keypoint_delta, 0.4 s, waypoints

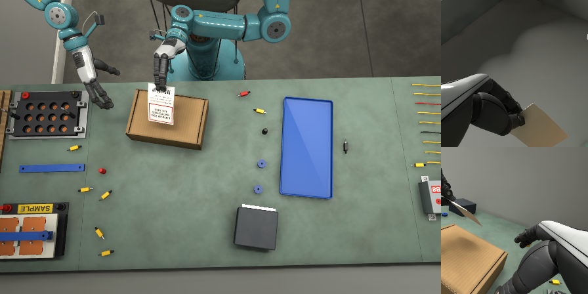R -320 847 394, 46 87 -20, -5 -20 -98, 96, tips 15 -13 123, 21 106 124, 4 107 125. L -163 785 370, -14 42 -90, 7 91 41, 0, tips 15 -42 123, 21 -50 125, 5 -52 125. Base. Camera 1007, 0 97 24, 100 0 0

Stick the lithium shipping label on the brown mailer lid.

R570550489t500500501i500500500m500500500 L488568491508501499509501498t507467482i498523487m500510495 B500500500
